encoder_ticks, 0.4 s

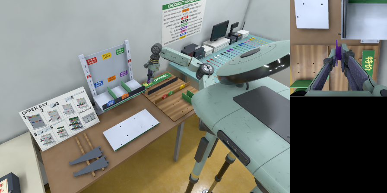R joints 37 103 -75 80 -68 98 -54, 779 97 237, -4 25 -97, 98 21 2, 10. Torso joints 616. Base. Camera -163 526 983, 69 -28 -66, -41 -91 -5
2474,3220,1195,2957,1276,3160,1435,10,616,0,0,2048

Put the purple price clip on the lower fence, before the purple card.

2345,3235,1171,2916,1271,3131,1516,0,616,0,0,2048
